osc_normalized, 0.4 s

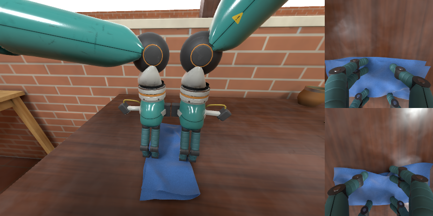R 417 -67 17, 0 1 -100, -99 13 0, 47, tips 0 -33 145, 12 31 147, -12 32 146. L 426 23 17, -1 0 -100, 99 -13 -1, 47, tips 0 33 145, 12 -31 146, -12 -31 146. Base. Head 0 29. Camera 198 0 261, 88 0 -48, 0 -100 0

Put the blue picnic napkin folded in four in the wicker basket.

[0.001, 0.005, 0.009, -0.003, 0.020, 0.000, 0.72, 0.000, 0.088, -0.026, 0.000, -0.076, -0.018, 0.000, -0.073, -0.018, -0.001, 0.002, 0.013, 0.014, 0.018, 0.011, 0.71, 0.000, -0.093, -0.018, 0.000, 0.077, -0.009, 0.000, 0.078, -0.009, 0.000, 0.000, 0.000, 0.000, 0.000]
